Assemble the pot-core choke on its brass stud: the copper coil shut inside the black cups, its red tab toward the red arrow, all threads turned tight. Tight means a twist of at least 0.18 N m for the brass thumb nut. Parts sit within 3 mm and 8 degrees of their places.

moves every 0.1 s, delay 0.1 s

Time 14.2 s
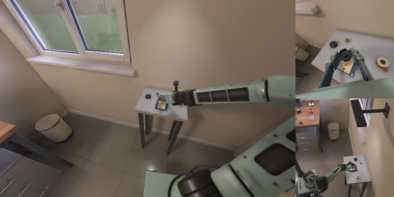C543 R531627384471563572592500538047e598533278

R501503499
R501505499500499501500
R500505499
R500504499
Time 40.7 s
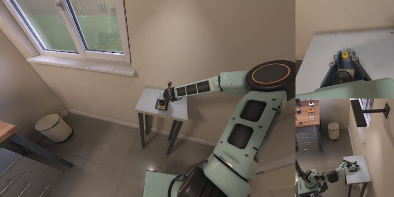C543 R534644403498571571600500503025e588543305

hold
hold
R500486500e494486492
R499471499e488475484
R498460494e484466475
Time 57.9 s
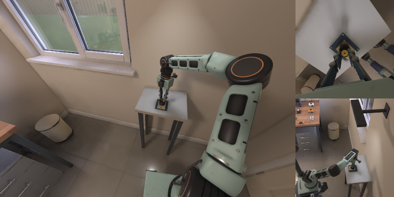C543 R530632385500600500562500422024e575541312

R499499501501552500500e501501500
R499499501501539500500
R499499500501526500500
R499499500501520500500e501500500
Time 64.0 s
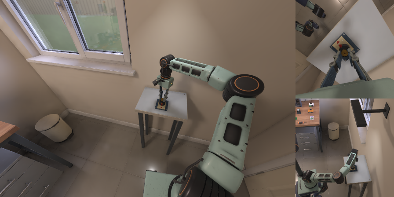C543 R530632385501600500433500575024e587561318

R500499500501554500500
R500499500501553500500e494485496
R500499500501553500500
R500499500501554500500
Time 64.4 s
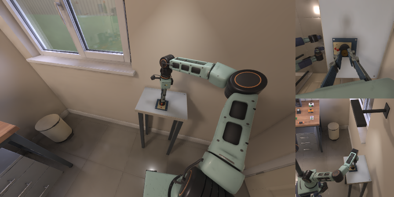C543 R530632385501600499508501600024e585556317

R500499500501554500500e492485495
R500499500501554500500
R500499501501553500500e490484495
R500499501501554500500
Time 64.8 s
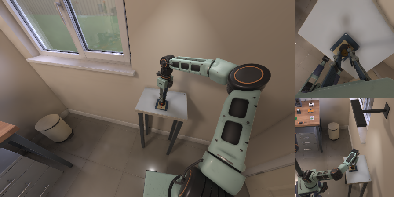C543 R530632385500600499577501564024e582550315

R500499501501554499500
R500499501501554499500e487485495
R500499501501554499500
R500499501501554499500e494493497
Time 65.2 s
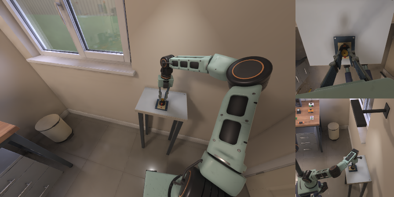C543 R530632385499600499599501489024e577544313

R500499501501551500500e499498499
R500499501500539500500e502502501
R500499501500526500500
R500499501501519500500
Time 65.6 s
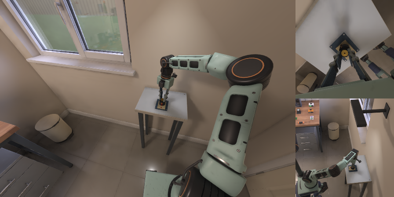C543 R530632385499600499572500430024e576542312

R500499501501517500500
R500499501500518500500e501501500
R500499501500520500500e503503501
R500499501500532500500e501500500
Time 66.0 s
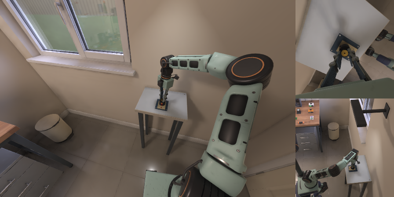C543 R530632385499600500550500413024e576541312

R500499501501546500500e500499499
R500499501501552500500e501501500
R500499501501551500500
R500499501501539500500
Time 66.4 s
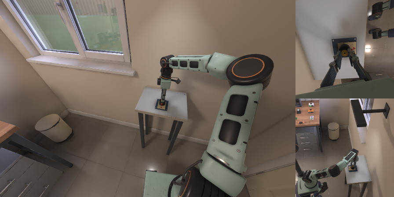C543 R530632385499600500486500401024e576542312

R500499501501526500500
R500499501501519500500
R500499501501518500500
R500499501501517500500
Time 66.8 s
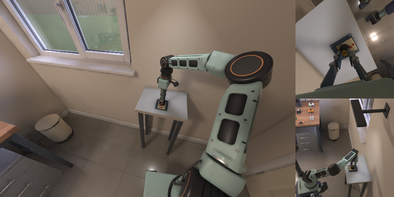C543 R530632385499600500448500414024e574540312

R500499501501516500500
R500499501500510500500
hold
hold
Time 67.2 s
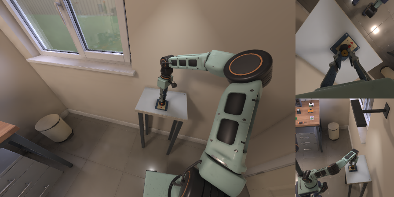C543 R530632385500600500433500426024e573539311

R500499501501499500512
hold
R500500500500497500500
R500501499499491500500
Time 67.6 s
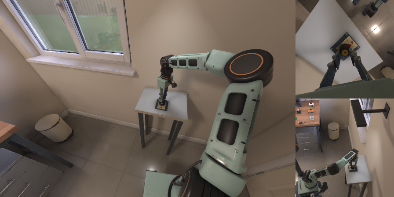C543 R530632386500600501434500425036e573538311

R500500500500474500500
R500500500500457500500
R501501499500449499500
R500501500500447500500e512513504
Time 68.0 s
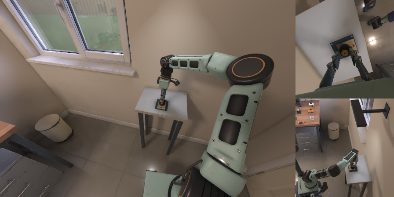C543 R530632385499600500474500403036e576541312

R500500500500447500500
R500500500500447500500
R500500500500446500500
R500500500500447500500
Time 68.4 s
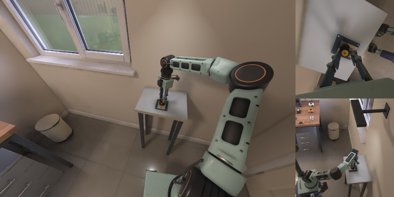C543 R530632385499600500551501414036e581548314

R500501500500447500500e506513505
R500501500500447500500
R500500500500447500500
R500500500500447500500
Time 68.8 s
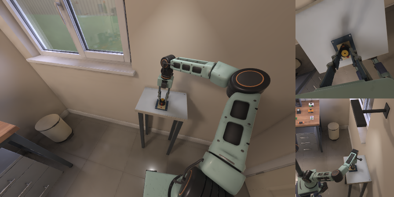C543 R530632385499600500597501477036e585554316

R500500500500447499500
R500500499500446499500
R499500500500447500500
R500501500499447500500
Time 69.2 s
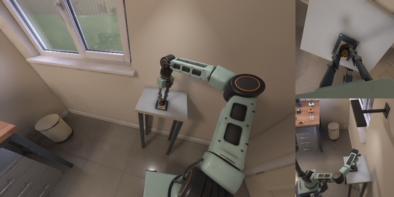C543 R530632385499600500585501553036e587560318

R500501500499447500500
R500500500500447500500e501505502
R500500500500447500500e499496499
R500499500500446500500
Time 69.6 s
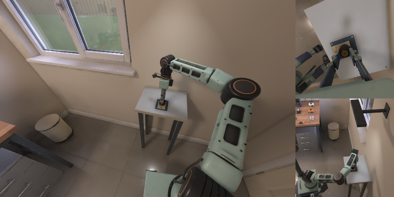C543 R530632385500600499522501598036e588565319

R500500500500446500500e500502501
R500501500500447500500e499497499
R500500500500446500500
R500499500500447500500e500499500
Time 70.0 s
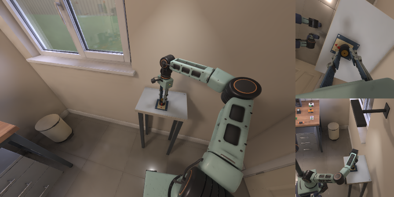C543 R530632385500600500444500583036e588564319

R500500500499448500500e499496499
R500500500500451500500
R500501500500469500500
R501500500500488500500
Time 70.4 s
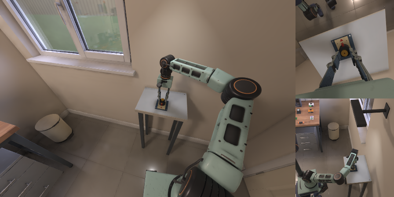C543 R530632385500600500403500525036e588564319

hold
hold
R500500501500501500464
hold
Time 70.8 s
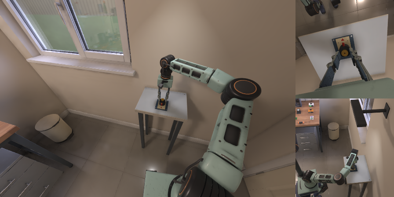C543 R530632385500600500402500521036e589565319

hold
R500500500499503500500
R499500500500522500500
R499500500500543500500
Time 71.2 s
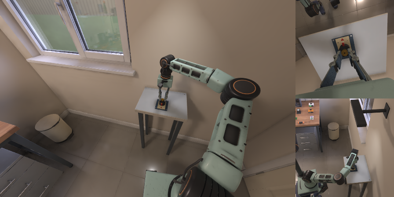C543 R530632386500600499404500527024e588565319

R499500500501552500500
R499500500501554500500e496485495
R499500500501554500500
R499500500500554500500
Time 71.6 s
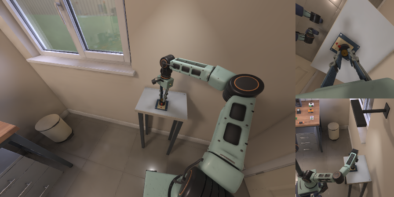C543 R531632386500600500449500586024e587560318

R499500500501554500500
R498500500501554500500e494484494
R498500501501554500500
R498500501501553500500
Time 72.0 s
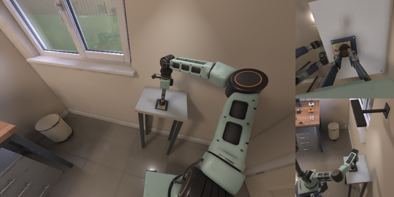C543 R531632385500600499527501596024e584554317

R498500501501554500500e492484494
R499500501502554500500
R499500501502553500500
R499500501501555500500e488484495
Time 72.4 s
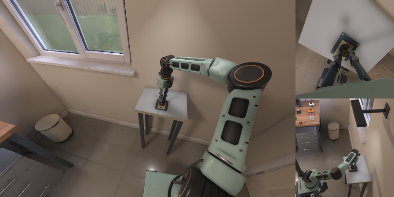C543 R530632385500600500588501548024e581548315

R499500502501554500500
R499500502501554500500
R499500502501554500500e493492498
R499500502501554499500e495496499
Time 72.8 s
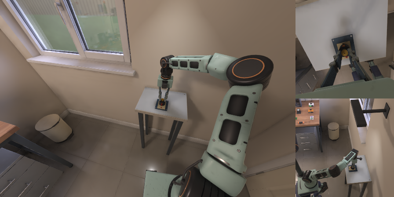C543 R530632385499600500595500469024e577542313

R500500501501554499500e498499500
R500500501501553500500e500500500
R500500501501553500500e499499500
R500500501501555500500e500500500
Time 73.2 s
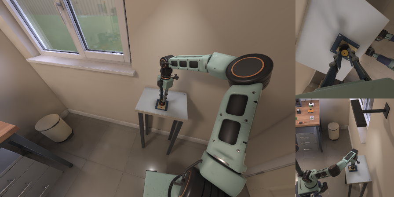C543 R530632385500600500544500410024e576541312

R500500501501555500500
R500500501501555500500
R500500500501554500500
R500500500501550500500e496495497
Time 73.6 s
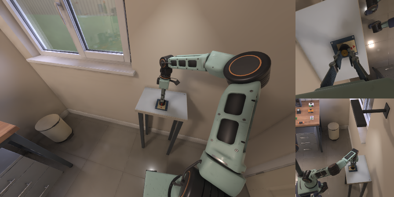C543 R530632385500600500465500406024e573540312

R500500500501532500500
R500500500501511500500
hold
R500500500500500500500
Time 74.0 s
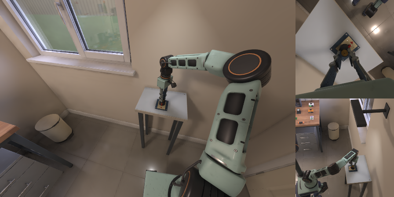C543 R530632385500600500433500426024e572539312

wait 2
R500500500500499500512
hold
R500500499500497500500
R500500500500492500500
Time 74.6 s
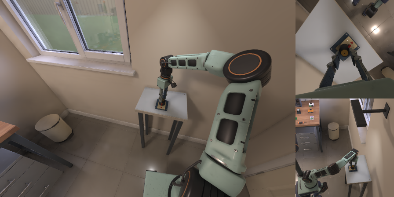C543 R530632385500600500433500425036e572539312

R500500500500475500500
R500500500500457500500
R500501500499448500500
R500500500499447500500
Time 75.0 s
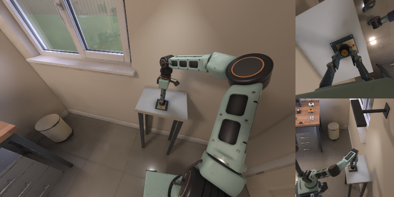C543 R530632385500600500473500404036e575541312

R500500500500446500500e510512504
R501500500500447500500
R500501500500447500500
R500501500500446500500
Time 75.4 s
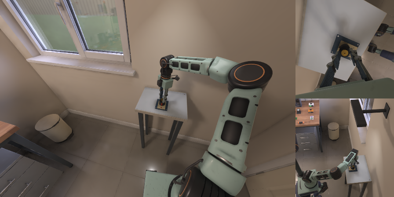C543 R530632385500600500550500414036e581547314

R500500500500447499500
R499500500499447500500
R500500500499447500500e505512504
R501500500500447500500
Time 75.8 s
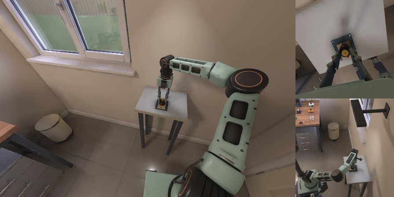C543 R530632385500600500597500476036e585554316

R500500500500447500500
R500501500499446500500
R500501501499447500500
R500500500500447500500
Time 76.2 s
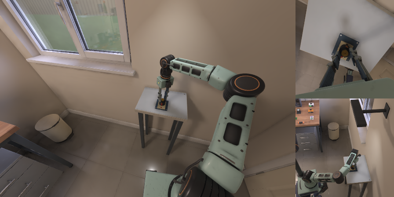C543 R530632385500600499585500553036e587560318

R500500500500447500500
R500500500500446500500e502506502
R500501500499446500500e499497500
R500500500499446500500
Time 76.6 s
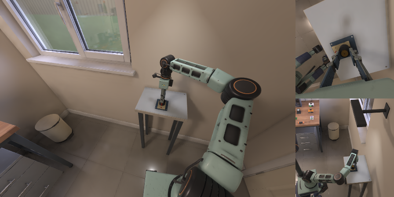C543 R530632385500600500522500598036e588565319

R500499500500447500500e500503501
R500500500500447500500e499498499
R500499500500447500500
R500500500499446500500e499498500
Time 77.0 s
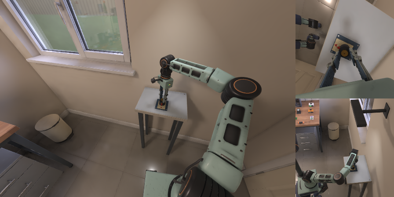C543 R530632385500600500446500584036e588564319

R500501500499446500500e499496499
R500500500500450500500
R500500500500469500500
hold
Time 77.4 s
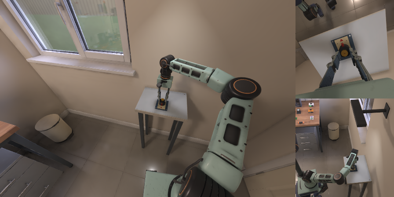C543 R530632385500600500403500526036e588564319

hold
hold
R500500500500500500464
hold
hold
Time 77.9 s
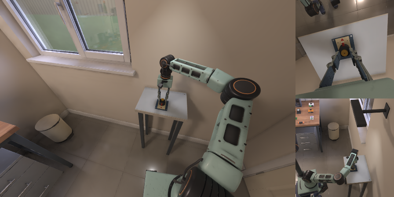C543 R530632386500600500402500521036e588565319

R500500500500504500500
R500500500500521500500
R500500500500540500500
R500500500500549500500
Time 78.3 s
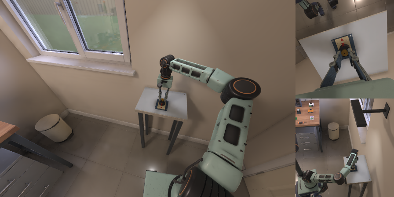C543 R530632385500600500406500534024e588564319

R499500500501551500500
R499500500501551500500e496485495
R499500500501551500500
R499500500501551500500
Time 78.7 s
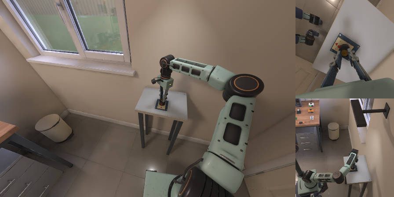C543 R530632385500600499453501588024e586559318

R499500500501551500500
R499500500501550500500e494486495
R499500501501551500500
R499500501501551500500
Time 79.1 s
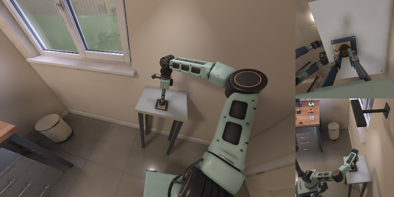C543 R530632385500600499527501596024e584554316

R499499501501551500500e492484494
R499499501502551500500
R499499501502551500500
R499499501501550499500
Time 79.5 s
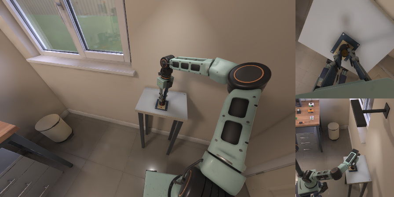C543 R530632385499600499586501551024e581548314

R499499501501550499500e486485496
R499499501501551500500
R499499501501552500500e493492498
R499499501501551500500e496497500
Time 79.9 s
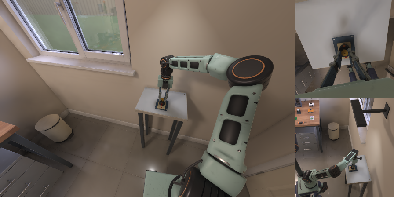C543 R530632385500600500598500478024e576542313

R499499501501550500500e499500501
R499499501501546500500e500500501
R499499501500544500500e500501501
R499499501500540500500
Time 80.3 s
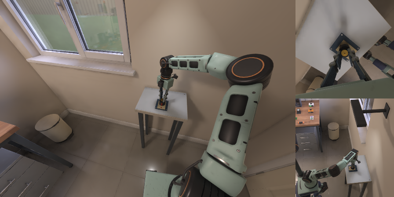C543 R530632385500600500558500418024e576542312

R499499501501535500500e499499500
R499499501501530500500e502501500
R500499501500525500500
R500499501500515500500
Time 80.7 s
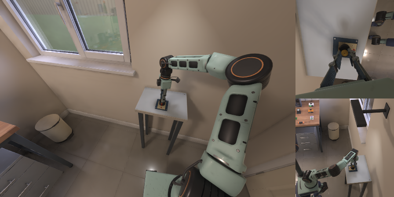C543 R530632385500600500509500400025e576542312

hold
hold
R500499501501510500500
R500499501501520500500
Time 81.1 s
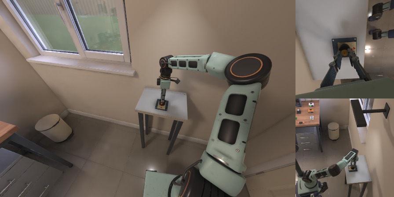C543 R530632385500600500496500400025e575541313

R500499501501524500500
R501499500500522500500
R501499500500514500500
R500499500500506500500
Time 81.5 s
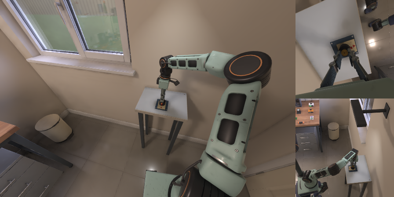C543 R530632385500600500467500406025e573540312

R500499500
hold
R500499500500501500512
hold
